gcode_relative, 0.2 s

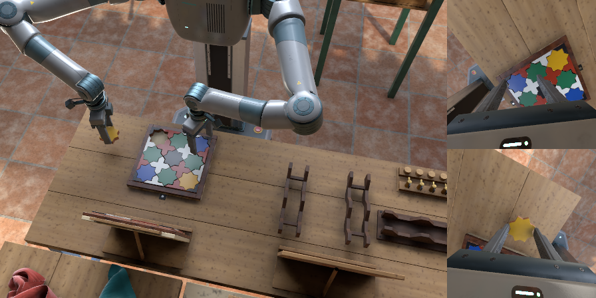R 462 -301 81, 0 0 -100, -96 -29 0, 69. L 439 53 99, 0 0 -100, 92 -38 0, 85. Base. Camera 1257 333 1429, -51 -12 -85, -22 97 -1

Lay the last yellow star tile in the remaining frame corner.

T1 G91 G1 X-12.9 Y43.4 Z-0.3 A-0.1 B-0.1 C1.7 S58.6
T2 G91 G1 X11.7 Y38.7 Z9.4
